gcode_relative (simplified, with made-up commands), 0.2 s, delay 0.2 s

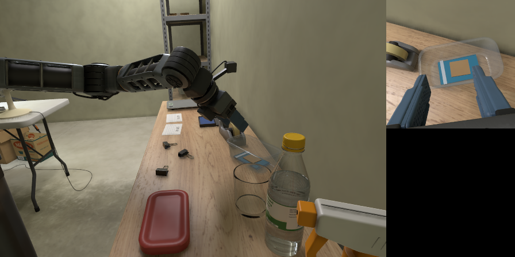R 299 -766 140, 32 -60 -73, -88 -48 1, 55. Camera -290 -642 361, 93 -2 -36, -4 -100 -5

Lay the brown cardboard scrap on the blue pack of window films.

G91 G1 X-0.6 Y5.4 Z4.9 A-0.8 B-0.4 C0.4 S70.9
